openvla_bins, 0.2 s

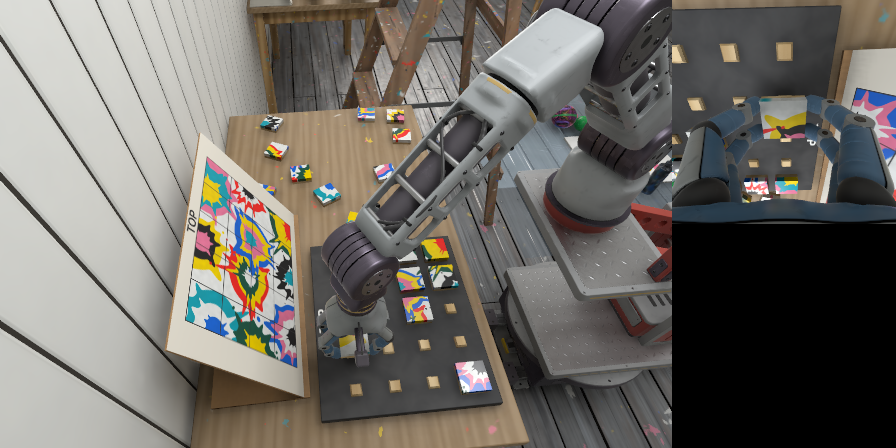R 31 203 706, 0 63 78, -100 8 -6, 45, tips 18 -31 146, 18 30 146, -18 30 146, -18 -31 147. Camera 746, -1 -63 -78

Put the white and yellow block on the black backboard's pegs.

128 129 127 128 128 128 61 128 128 128 128 128 128 128 128 128 128 128 128
